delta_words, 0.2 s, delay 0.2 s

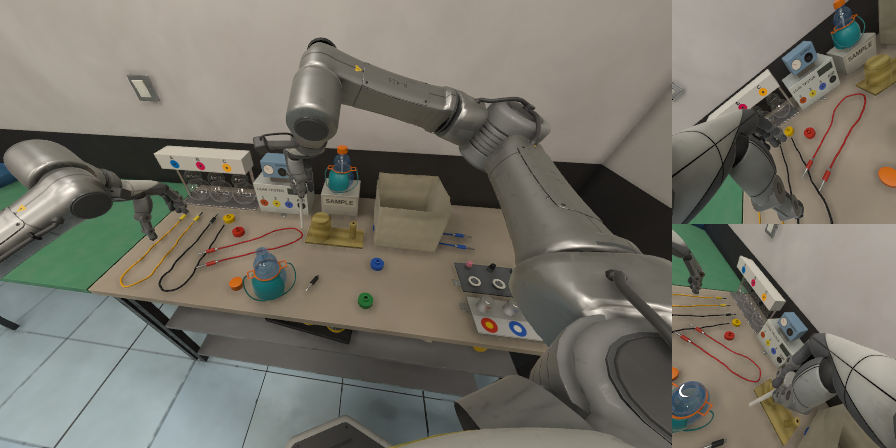R -85 300 452, 0 100 0, -36 0 93, 0, tips 17 41 134, 26 56 136, 6 53 135, -11 51 132. L -433 384 435, 0 100 0, -10 0 -99, 87, tips 10 1 134, 25 -102 136, 7 -103 136, -11 -103 132. Base. Head -18 42. Camera 602, 0 67 74, 100 0 0

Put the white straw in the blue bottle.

R left 81 down 5 near 53 tipaway 0t500504499i499497499m500499500r500500500 L left 1 tipaway 0 open 1t500500500i500500500m500500500r500500500 B500500500
